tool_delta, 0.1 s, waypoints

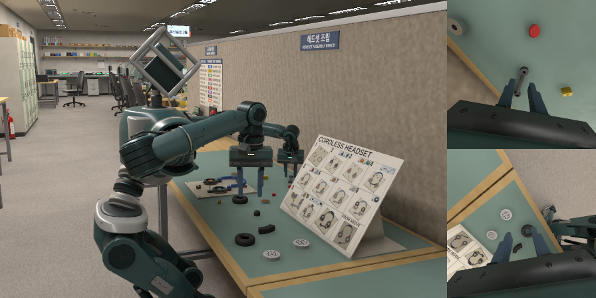R 72 335 1042, 0 100 0, -100 0 4, 39. L 297 482 1752, 8 93 36, -98 0 21, 28. Base. Camera 517, 0 21 98, 100 0 0

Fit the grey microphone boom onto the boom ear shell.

R500500500 L499499515 B500501500
